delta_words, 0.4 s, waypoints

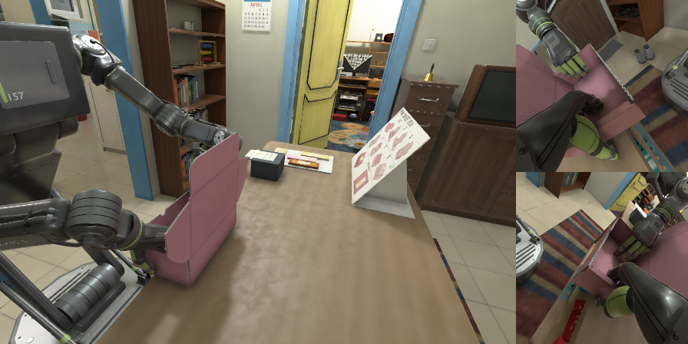R -203 445 396, 4 100 -8, 35 6 94, 10, tips 15 41 123, 20 66 124, 4 66 124, -12 65 121, -28 66 109. L -118 450 587, 3 100 6, 36 -7 93, 85, tips 15 4 125, 21 -96 126, 5 -95 125, -12 -91 121, -27 -91 109. Base. Camera 1240, 2 45 89, 100 -5 0

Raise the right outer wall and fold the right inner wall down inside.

R right 4 up 73 near 2 tipaway 4 cw 1 close 4t500501500i500495500m500498500r500500500l500500500 L left 1 down 11 away 3 tipaway 2 close 1t500499500i500499500m500501501r500500500l500498500 B500500500
